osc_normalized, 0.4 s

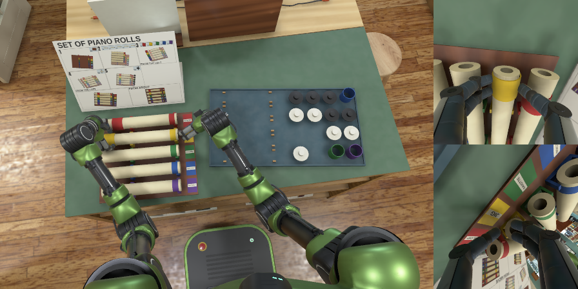R 583 123 44, 2 67 -75, -71 53 46, 17, tips 0 -18 145, 12 17 147, -12 16 147. L 587 412 52, 0 -11 -99, 100 -3 1, 40, tips 0 28 145, 12 -29 146, -12 -29 147. Base. Camera 159 47 1194, 30 -3 -95, -12 -99 0

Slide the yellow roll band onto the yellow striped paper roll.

[0.000, 0.000, 0.000, 0.000, 0.000, 0.000, 0.72, 0.000, 0.000, 0.000, 0.000, 0.000, 0.000, 0.000, 0.000, 0.000, -0.004, -0.127, 0.002, 0.000, 0.000, 0.000, 0.60, 0.000, 0.000, 0.000, 0.000, 0.000, 0.000, 0.000, 0.000, 0.000, 0.000, 0.000, 0.000]
